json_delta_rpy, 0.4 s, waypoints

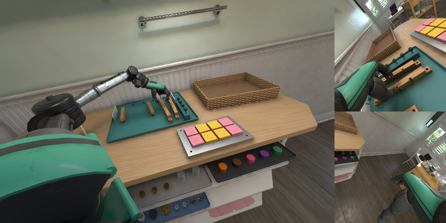R 444 -358 293, 0 0 -100, 100 0 0, 96, tips 15 -12 123, 21 106 124, 4 106 125, -13 107 122, -28 104 102. L 510 578 73, 12 -5 -99, -88 45 -13, 27, tips 15 -26 124, 24 -67 125, 6 -68 125, -10 -41 66, -21 -40 60. Base. Head 48 25. Camera 147 69 397, 51 67 -54, 73 -66 -14

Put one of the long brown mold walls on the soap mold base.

{"right": {"position": {"x": 0.0, "y": -0.4, "z": -0.1}}, "left": {"position": {"x": 0.1, "y": 0.8, "z": -4.4}, "rotation": {"roll": 0.3, "pitch": -0.2, "yaw": 0.5}, "grip": 0.27, "thumb": {"thumb_x": 0.2, "thumb_y": 0.2, "thumb_z": -0.3}, "index": {"index_x": 0.0, "index_y": 0.4, "index_z": 0.0}, "middle": {"middle_x": 0.0, "middle_y": 0.5, "middle_z": 0.0}, "ring": {"ring_x": 0.0, "ring_y": -0.3, "ring_z": 0.0}, "little": {"little_x": 0.0, "little_y": 1.0, "little_z": 0.0}}, "base": {"forward": 0.1, "left": 0.0, "turn_left": 0.0}, "head": {"pan": -0.1, "tilt": 0.0}}
